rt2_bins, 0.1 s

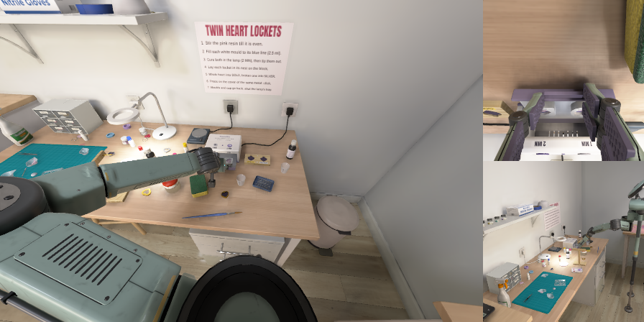R 729 142 35, 62 0 -78, 1 100 0, 49. Base. Head 4 45. Camera 237 6 577, 70 5 -71, 7 -100 0

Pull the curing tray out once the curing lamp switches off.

0 122 128 128 128 128 128 162 128 128 128 128 128
